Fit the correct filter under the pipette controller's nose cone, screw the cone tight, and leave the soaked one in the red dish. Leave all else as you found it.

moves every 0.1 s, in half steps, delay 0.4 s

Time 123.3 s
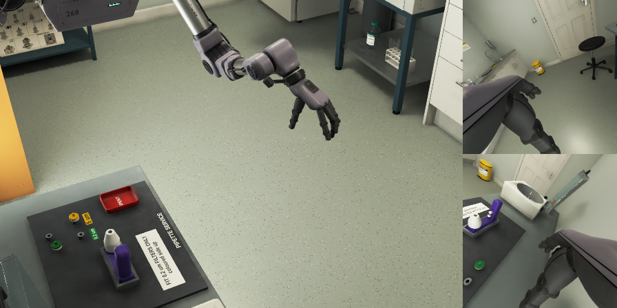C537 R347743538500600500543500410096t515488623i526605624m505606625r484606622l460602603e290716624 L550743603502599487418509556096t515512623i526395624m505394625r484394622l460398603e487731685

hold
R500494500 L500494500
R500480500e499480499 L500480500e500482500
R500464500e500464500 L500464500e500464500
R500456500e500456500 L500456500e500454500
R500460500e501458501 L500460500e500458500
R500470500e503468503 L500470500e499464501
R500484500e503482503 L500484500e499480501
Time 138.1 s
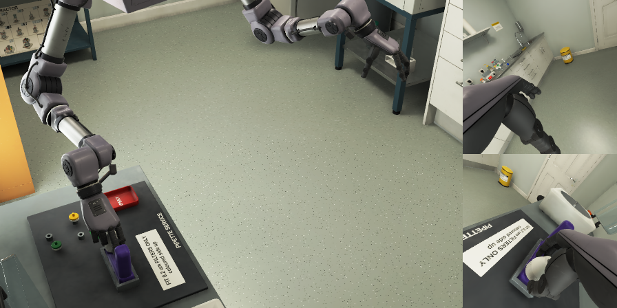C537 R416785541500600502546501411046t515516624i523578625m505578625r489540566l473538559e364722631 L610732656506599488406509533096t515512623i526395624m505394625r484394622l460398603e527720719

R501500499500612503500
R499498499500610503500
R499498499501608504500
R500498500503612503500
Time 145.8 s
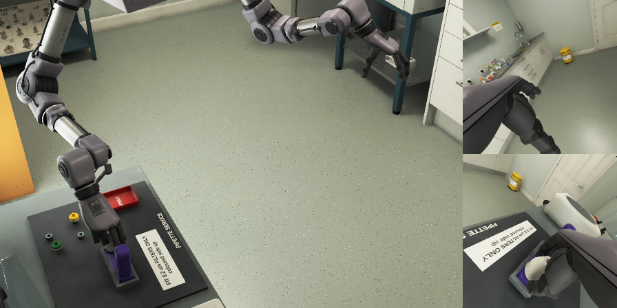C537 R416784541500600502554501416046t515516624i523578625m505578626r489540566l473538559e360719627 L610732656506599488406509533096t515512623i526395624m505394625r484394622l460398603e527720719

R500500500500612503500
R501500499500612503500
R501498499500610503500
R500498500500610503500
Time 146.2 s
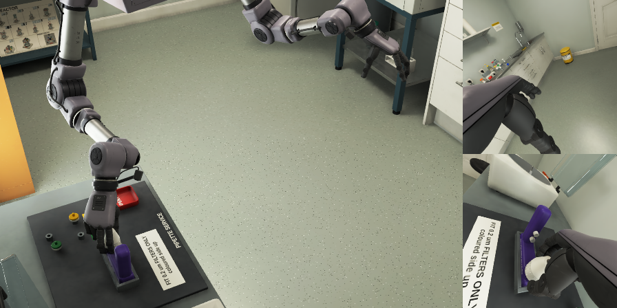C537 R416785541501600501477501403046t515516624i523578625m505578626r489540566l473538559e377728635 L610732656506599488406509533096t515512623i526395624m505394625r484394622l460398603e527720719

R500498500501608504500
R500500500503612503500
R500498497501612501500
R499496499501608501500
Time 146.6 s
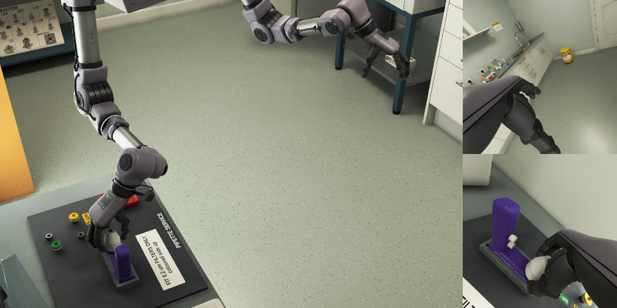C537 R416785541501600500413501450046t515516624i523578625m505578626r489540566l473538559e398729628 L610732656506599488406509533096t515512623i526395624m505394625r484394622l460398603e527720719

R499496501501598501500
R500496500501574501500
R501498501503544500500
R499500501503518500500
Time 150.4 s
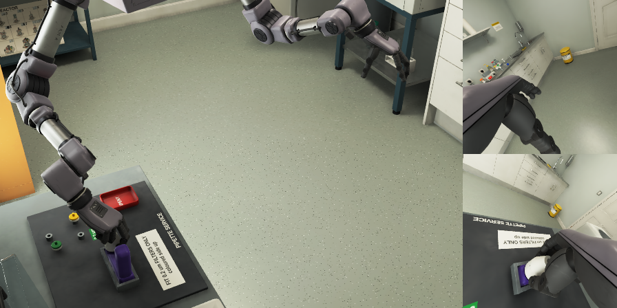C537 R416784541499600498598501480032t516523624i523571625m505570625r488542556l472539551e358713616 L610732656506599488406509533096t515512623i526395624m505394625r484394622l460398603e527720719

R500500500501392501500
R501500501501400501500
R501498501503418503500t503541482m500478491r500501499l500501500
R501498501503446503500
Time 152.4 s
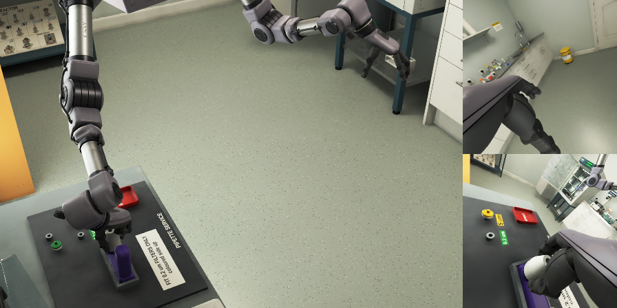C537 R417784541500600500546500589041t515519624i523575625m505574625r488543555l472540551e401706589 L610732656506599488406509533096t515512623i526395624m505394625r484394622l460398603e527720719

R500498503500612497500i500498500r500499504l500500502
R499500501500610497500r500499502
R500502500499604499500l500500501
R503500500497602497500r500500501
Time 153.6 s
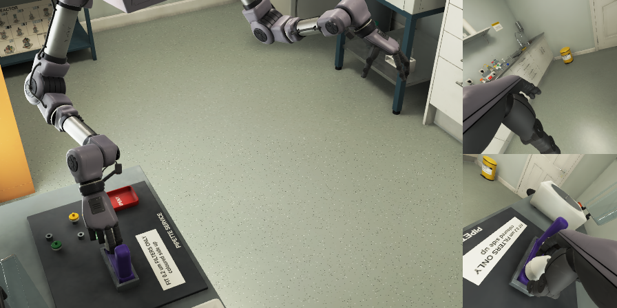C537 R416784541501600501531501405047t515516625i523578625m505578625r489540566l473538560e364722631 L610732656506599488406509533096t515512623i526395624m505394625r484394622l460398603e527720719

R501500499500610503500
R499498499500610503500
R500498500500612503500
R501498499501612501500
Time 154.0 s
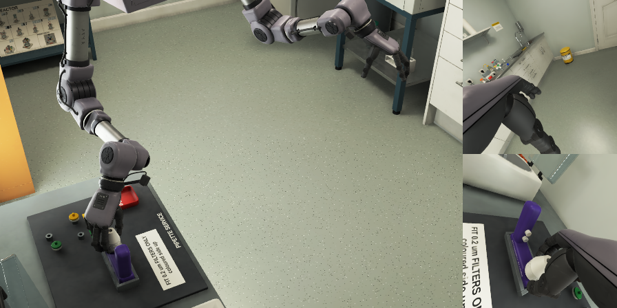C537 R416784541501600501452501412047t515516625i523578625m505578625r489540566l473538560e384729635 L610732656506599488406509533096t515512623i526395624m505394625r484394622l460398603e527720719

R501498499503608503500
R499496499503610503500
R499496499501608501500
R499496501501590501500
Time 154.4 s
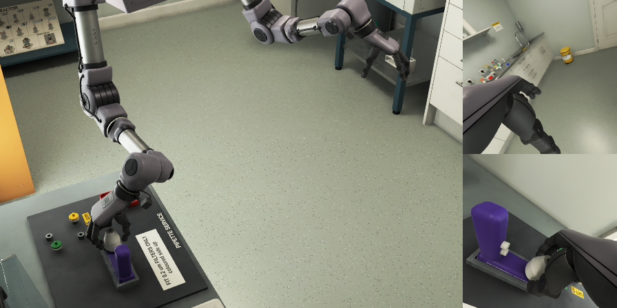C537 R417785541501600499403501475047t515516625i523578625m505578625r489540566l473538560e403727623 L610732656506599488406509533096t515512623i526395624m505394625r484394622l460398603e527720719

R499498501501566501500
R499500501503538500500
R500498500
hold
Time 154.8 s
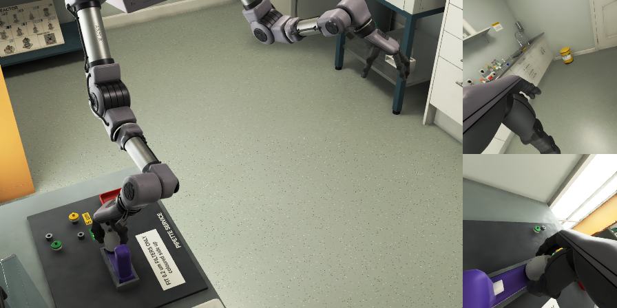C537 R417784541500600499414501551047t515516625i523578625m505578625r489540566l473538560e414717605 L610732656506599488406509533096t515512623i526395624m505394625r484394622l460398603e527720719

R501500501500500500500
hold
Rt500502500i500499500m500499500
Rt500505500i500495500m500495500
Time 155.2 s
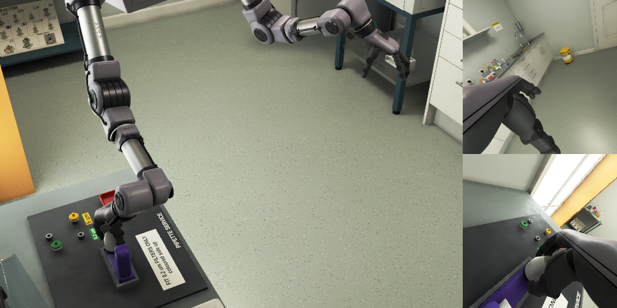C537 R416784541500600500428500570047t515516625i523578625m505578625r489540566l473538560e416711598 L610732656506599488406509533096t515512623i526395624m505394625r484394622l460398603e527720719

hold
Rt500505500i500495500m500495500
Rt500504500i500495500m500495500
Rt500499500i500499500m500495500
R500500500500498500500t500506498i500497499m500498499
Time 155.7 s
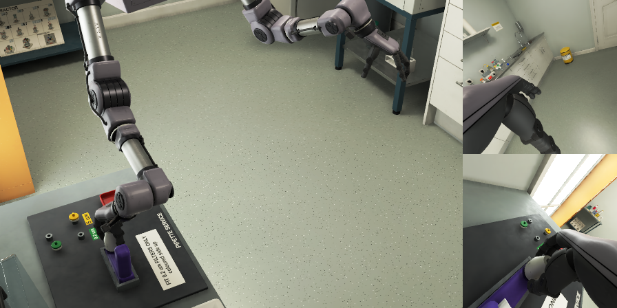C537 R417784541500600500429500570041t515519625i523575625m505575625r489540566l473538560e416711598 L610732656506599488406509533096t515512623i526395624m505394625r484394622l460398603e527720719

R500500500500480500500t502524493i499489497m500491496r500500498l500500498
R501500499500456500500t503534489i499484496m500487495r500500497
R500500500500430500500t502531490m500486495l500500497
R500500500500408500500t502532489i499482495m500485495r500500497
R500500500500398500500t504536486i498479494m500483493r500500497l500500498
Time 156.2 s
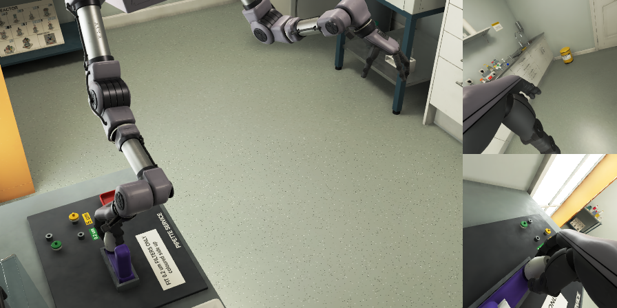C537 R416784541500600500428500569037t515520625i523572625m505571625r489540566l473538560e416711598 L610732656506599488406509533096t515512623i526395624m505394625r484394622l460398603e527720719

R500500500499394499500t505539484i498477493m500481492l500500498
R500500500499392499500t506541483i498476493m500480492r500500497l500500498
R499500499499392501500l500500498
R500500497499396501500t506541482r500501497l500501498
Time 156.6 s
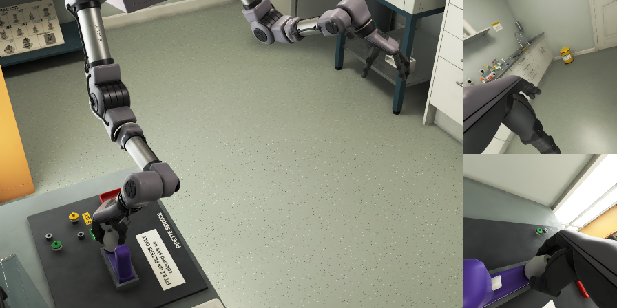C537 R417784541500600501404500527033t515524624i523572625m505571625r489540563l473538557e413719608 L610732656506599488406509533096t515512623i526395624m505394625r484394622l460398603e527720719

R501500499499394499500
R501500499500396497500
R500500497500396500500r500501498l500501498
R501500499500394500500
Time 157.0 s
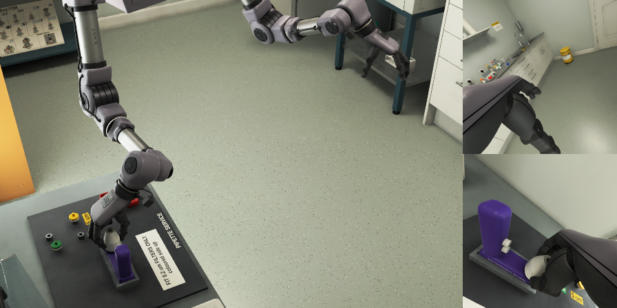C537 R416784541500600501413500450032t514523624i523571625m505570624r489540559l473538554e401728626 L610732656506599488406509533096t515512623i526395624m505394625r484394622l460398603e527720719

R501500499499394499500
R501500499500392497500
R501500499501396499500
R501500499501396499500
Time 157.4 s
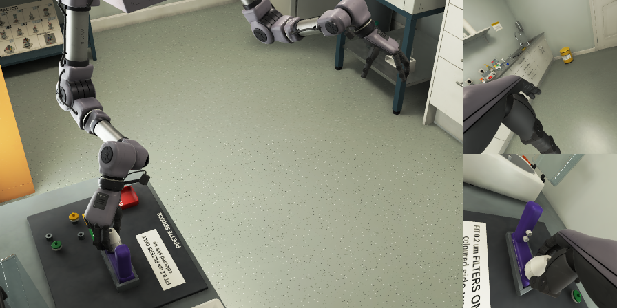C537 R416784541499600501474500403032t514523624i523571625m505570624r488541557l473539553e381729635 L610732656505599488406509533096t515512623i526395624m505394625r484394622l460398603e527720719

R503500500501400499500
R500502500501398499500
R501502501501398499500
R501500501501400499500
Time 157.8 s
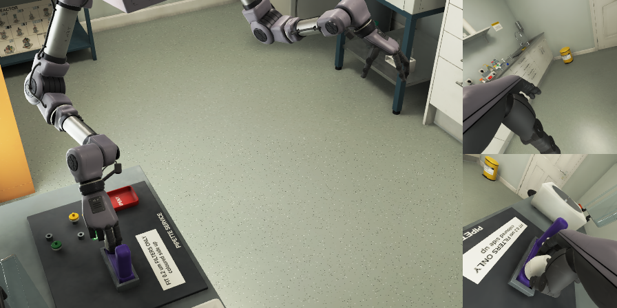C537 R416784541499600500551501414032t514524624i523571625m505570625r488542556l472539551e362721630 L609732656505599488406509533096t515512623i526395624m505394625r484394622l460398603e527720719

R501500501503396500500
R501500501503394500500
R501500501501390501500
R501500501501394501500
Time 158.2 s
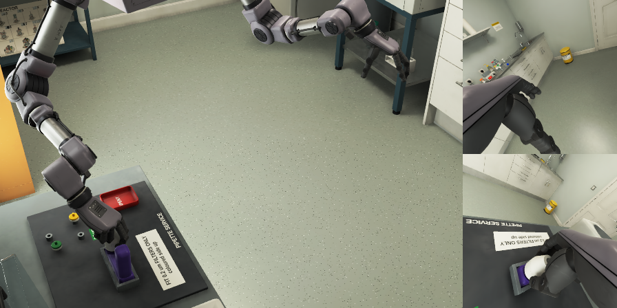C537 R416784541499600499596501472032t514524624i523571625m505570624r488542556l472539551e358713615 L610732656506599488406509533096t515512623i526395624m505394625r484394622l460398603e527720719

R501500501501394501500
R503500503503408503500
R503498503503428503500
R501494504501458504500
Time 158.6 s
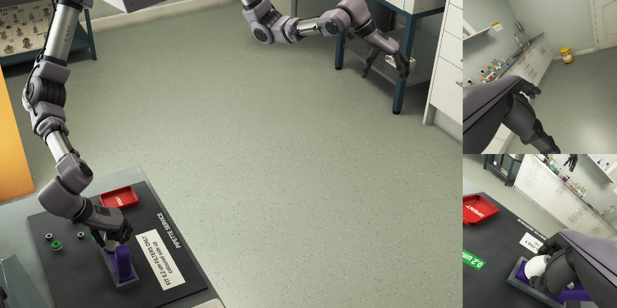C537 R416784541500600498588501548032t514524624i523572625m505570625r488542556l472539551e376711600 L610732656506599488406509533096t515512623i526395624m505394625r484394622l460398603e527720719

R500490503
R500486503501506504500t507540482r500501500l500501499
R499482501501522501500t506533488i498480494m500485494r500501499
R499482501500532500500t506529490i498482495m500487495
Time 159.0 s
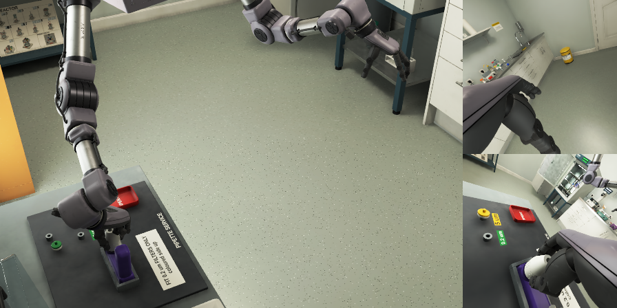C537 R417784541502600499540500592032t515524624i523572625m505570625r488542556l472539551e399706590 L610732656506599488406509533096t515512623i526395624m505394625r484394622l460398603e527720719

R497486500500536500500t505533488i498481494m500485495
R500490500501526499500t504537485i498478493m500483494
R500496500501510499500t503539484i498477493
Rt502531489i498481495m500487495
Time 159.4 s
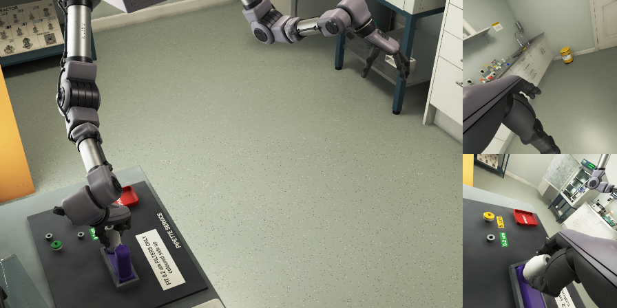C537 R417781541500600499540500592032t516524624i523572625m505570624r488543556l472540551e397708591 L610732656506599488406509533096t515512623i526395624m505394625r484394622l460398603e527720719

Rt502529490i498482495
R500500500
R501490499500508500500r500500501
R501476499500518500500
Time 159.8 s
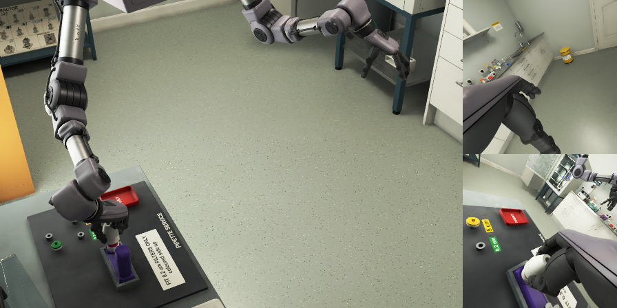C537 R416779541500600500556500583032t517524624i523572625m505570625r488543555l472540550e389709593 L610732656506599488406509533096t515512623i526395624m505394625r484394622l460398603e527720719

R493472496500530500500
R487480490500542500500t503533488i498480494m500486494
R479494481500552500500t503537485i498478493m500483493
R474506475501560499500t504541482i498476492m500481492
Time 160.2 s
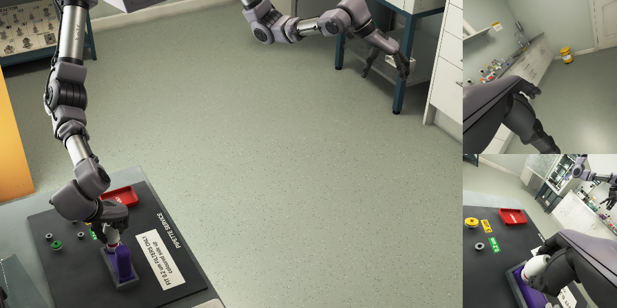C537 R417778541500600500558500582032t516523624i523572625m505570625r488543555l472540550e388709594 L610732656506599488406509533096t515512623i526395624m505394625r484394622l460398603e527720719

R471510473501564499500
R471512470500564500500
R471512470499564499500
R472512471499562499500
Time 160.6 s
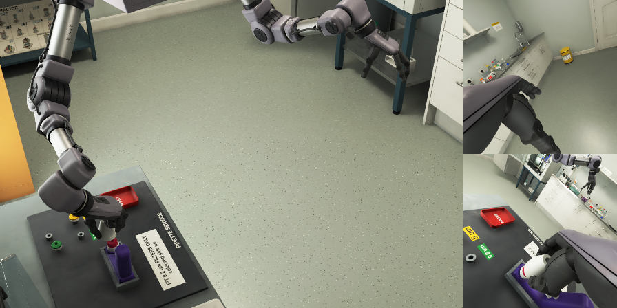C537 R414774539499600500579501561032t516523624i523572625m505570625r488543556l472540550e376708596 L610732656506599488406509533096t515512623i526395624m505394625r484394622l460398603e527720719

R472512474499560499500
R474510475497556500500
R475520477499550501500
R481536480500544500500
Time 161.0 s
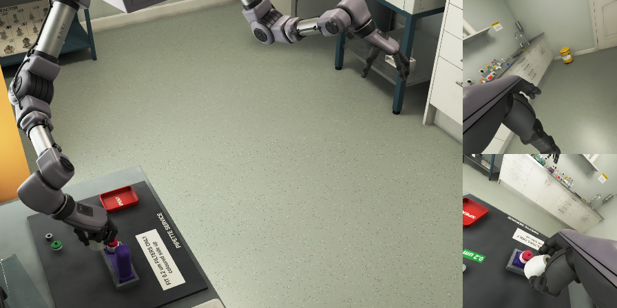C537 R408776532500600501598500518032t516524624i523572625m505570625r488543556l472540550e365706599 L610732656506599488406509533096t515512623i526395624m505394625r484394622l460398603e527720719

R486550486499534499500
R490556493499520501500
R494552497499510501500
R500544497
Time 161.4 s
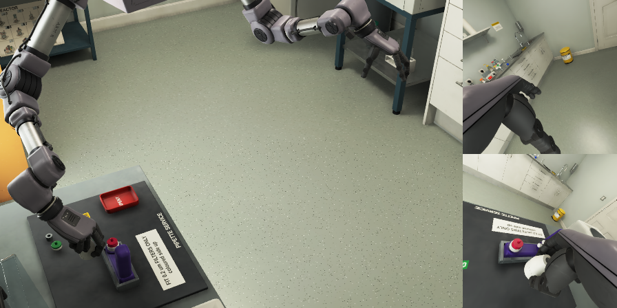C537 R402779527500600500597500476032t516524624i523572625m505570625r488543556l472540550e357704603 L610732656506599488406509533096t515512623i526395624m505394625r484394622l460398603e527720719

R500534500t504540483m500482493
R500524500t503533488i498480494m500485495r500500499
R500514500t503529490i499482495m500487495
hold
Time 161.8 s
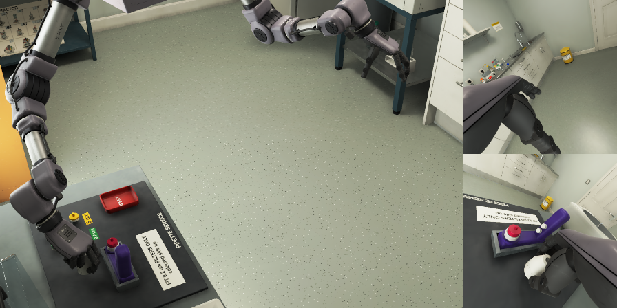C537 R400790525500600500591500459032t516524624i523572625m505570625r488543556l472540550e363709604 L610732656506599488406509533096t515512623i526395624m505394625r484394622l460398603e527720719

Rm500487495
hold
hold
hold
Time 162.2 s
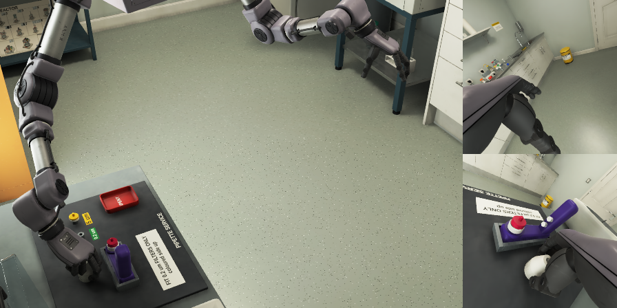C537 R400795525500600500591500459032t515523624i523572625m505570625r488543555l472540550e367710603 L610732656506599488406509533096t515512623i526395624m505394625r484394622l460398603e527720719

Rt502520495i499488497m500491497
Rt500505499i500497499m500498499
Rt500499500i500501500m500501500
hold
Ri500501500m500501500
R499498499t501500500i500501500
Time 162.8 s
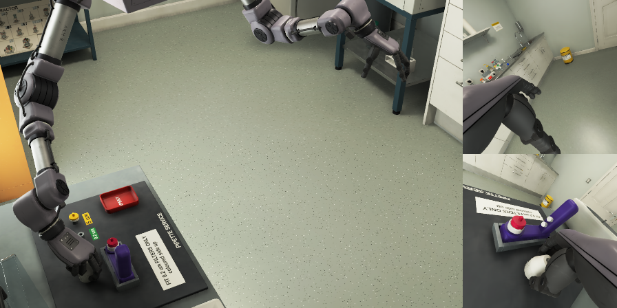C537 R400795525500600500591500459033t515523624i523572625m505570625r488543555l472540550e367710603 L610732656506599488406509533096t515512623i526395624m505394625r484394622l460398603e527720719

R500488500t500497500i500504500m500504500
R500472500t500492500i501508500m500508500r500498504l500499503
R499452499t500490500i501510500m500511500r500497506l501497505
R499438499500504500500t500489500i501510500m500511500r500498508l501498506
R503442506502518493500t500492500i501508500m500508500l500499505
